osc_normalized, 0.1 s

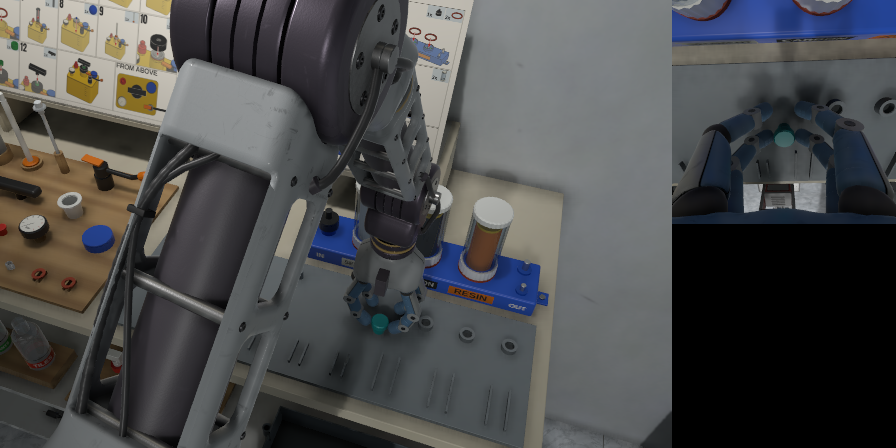R 802 -79 31, 0 0 -100, 0 -100 0, 24, tips 18 -20 147, 18 20 147, -18 20 147, -18 -21 147. Camera 287 -162 748, 66 21 -72, 32 -95 2

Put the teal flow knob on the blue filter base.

[0.000, 0.000, 0.000, 0.000, 0.000, 0.000, 0.76, 0.000, 0.021, 0.002, 0.000, -0.007, 0.000, 0.000, -0.006, 0.000, 0.000, 0.000, 0.000]
